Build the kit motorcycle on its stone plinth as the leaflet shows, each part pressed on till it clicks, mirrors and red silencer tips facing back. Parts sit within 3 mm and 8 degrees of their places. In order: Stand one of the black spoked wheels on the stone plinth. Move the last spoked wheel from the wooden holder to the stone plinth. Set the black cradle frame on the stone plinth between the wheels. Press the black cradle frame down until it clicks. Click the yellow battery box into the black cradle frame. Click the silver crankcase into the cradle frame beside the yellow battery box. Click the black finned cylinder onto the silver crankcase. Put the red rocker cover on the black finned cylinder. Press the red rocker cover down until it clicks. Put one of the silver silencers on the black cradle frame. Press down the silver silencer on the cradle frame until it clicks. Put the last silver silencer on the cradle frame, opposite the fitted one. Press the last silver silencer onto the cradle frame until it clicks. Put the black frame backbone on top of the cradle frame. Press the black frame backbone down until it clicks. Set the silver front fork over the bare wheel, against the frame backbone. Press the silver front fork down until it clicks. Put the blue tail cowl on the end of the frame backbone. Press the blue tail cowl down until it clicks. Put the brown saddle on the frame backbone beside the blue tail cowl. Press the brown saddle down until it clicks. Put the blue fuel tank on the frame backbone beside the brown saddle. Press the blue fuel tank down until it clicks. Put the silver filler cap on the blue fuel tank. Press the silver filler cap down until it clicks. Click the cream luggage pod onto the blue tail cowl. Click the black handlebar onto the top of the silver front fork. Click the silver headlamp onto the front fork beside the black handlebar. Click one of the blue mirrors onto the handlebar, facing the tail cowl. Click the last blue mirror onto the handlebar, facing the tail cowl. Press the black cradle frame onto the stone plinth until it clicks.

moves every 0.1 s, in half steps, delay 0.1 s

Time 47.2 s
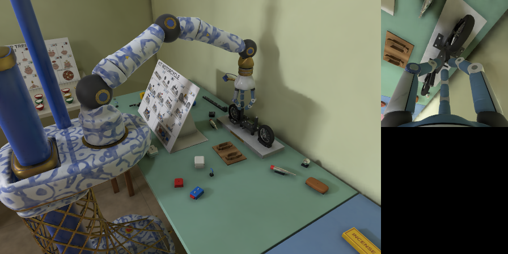C532 R552632501501600499589500546015t500485647i514508647m487508647e476545486

R523512466504500502500t500506500i500499500m505497500
R522524468t500506500i500500499m505497500
R515538478502498501500t500506500i501501500m505496500
R507546490t500505499m505496499
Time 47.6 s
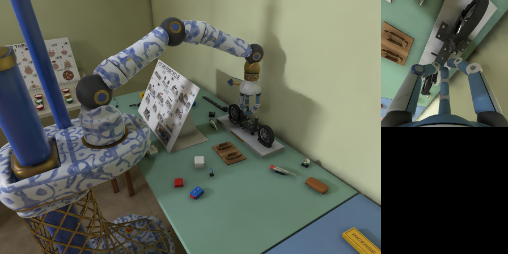C532 R557636496499600501588500547006t500492647i513507646m492505647e481548483

R502548496t500505497i494497498m506496496
R501542498t500507496i490494496m509494494e505524509
R498530499t500504498i494497498m505496497
R500516500m504496498
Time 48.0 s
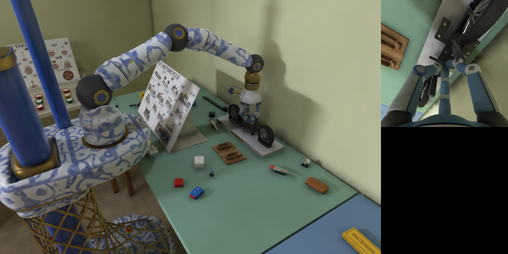C532 R557645495499600501588500547000t500494646i508505645m494505647e482553484

R500506500
Rt500503498m504497497
Ri498499499
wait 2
R498504499
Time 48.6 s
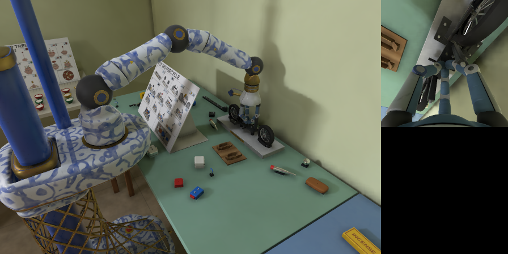C532 R557646495500600501588500547000t500494646i509505645m494505647e482553484

R498510499
R498514499
R498520499
R497524501t500502499
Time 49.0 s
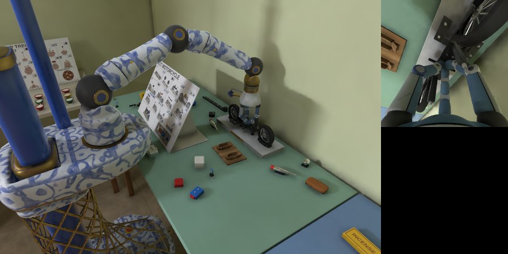C532 R557647495500600501588500547000t500494646i509505645m495505646e483553484

R497528501
R496530503m502498500
R495530502
Rt500508496i492496496m506495498
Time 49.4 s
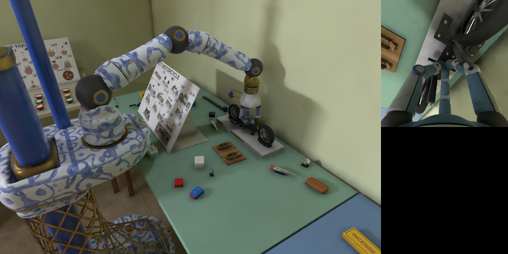C532 R557648494501600501588499547000t500493646i509505645m497504643e483554484

R494528504t500507497i493497497m505496500
Rt500506498i495498498m503496501
hold
Rt500506497m504496501
hold
R494526504
R494520504
R494512504m504495500
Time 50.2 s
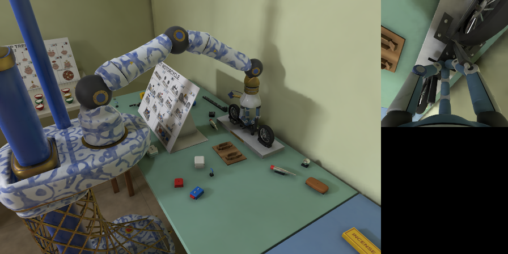C532 R557648494501600501588499547000t500494647i509504646m497504643e483554484

R494504504
R494494504t500507497i494498497m505495499
R496486503t500508496i493497496m507494497
R500474500t500509495i492496495m508493495
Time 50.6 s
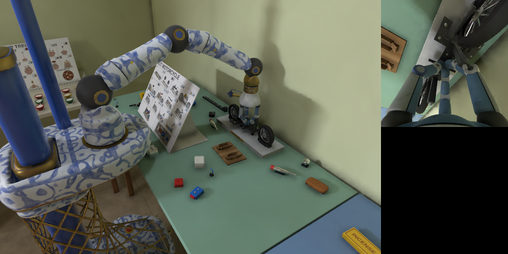C532 R556646495500600501588500547000t500493647i509504646m496504645e482553484

R497474496t500510495i491496495m509493494
R493476492t500511494i490495494m510492493
R478478481500498500500i489495494m511491493
R459476469500496500500t500512493i488495493m512491492
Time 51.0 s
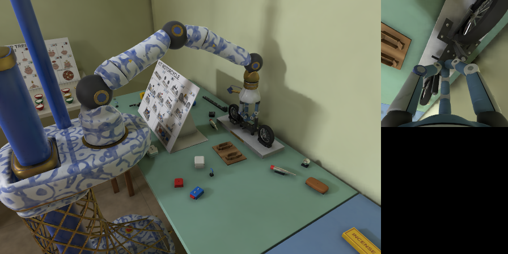C532 R555641493500600501588500548000t500494647i509504645m497504645e480547483

R432482470498494499500t500505497i496499498m504496498
R411490482498494499500t500503498i499501499m501498499e439432513
R401498513500492500500e432444521
R401504546499492502500t500503498
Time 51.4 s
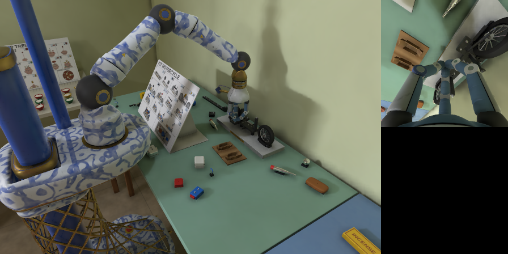C532 R541639489501600501586498551000t500493647i510504645m496505646e472536484

R408506576497492501500
R418506598499494502500
R425504611499494502500
R430504615499492502500
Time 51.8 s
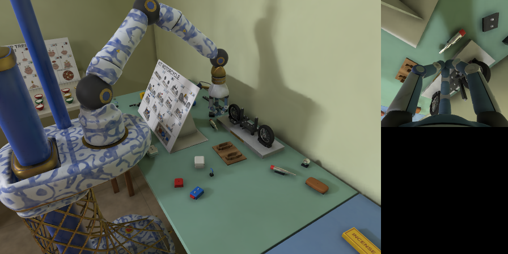C532 R522640506501600501583499555000t500493647i510505645m496505645e458530490

R433504617499492502500t500501500i498500502m499499502e450516545
R436506616502494501500e453522544
R438506617502494501500i497499501m500499501e456526541
R435506618502492501500t500502499i495498499
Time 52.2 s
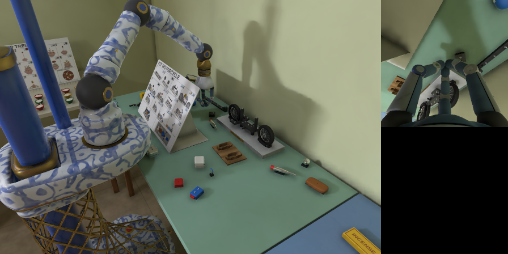C532 R508641530500600500580500559001t500492647i509505647m495505647e448533499

R437504618500492500500t500501499i497499499m501498499
R448504599500494500500t500507496i490495495m509494494
R470502554t500504498i495498497m505497497
Rt500504498i495498497
